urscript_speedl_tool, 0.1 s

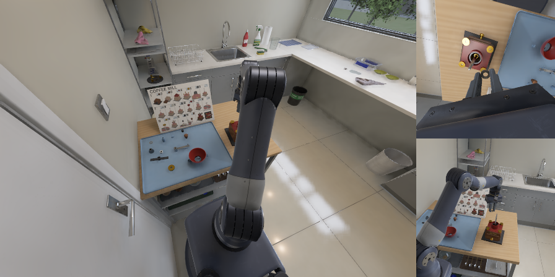R 184 499 642, 0 100 0, -67 0 -74, 21. Base. Camera 748, 0 76 64, 100 0 0

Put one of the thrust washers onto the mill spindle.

speedl(in_tool([0.057, -0.095, 0.007, 0.00, 0.00, 0.00]), a=5)
rq_move(234)
set_base([0.000, 0.000, 0.00])
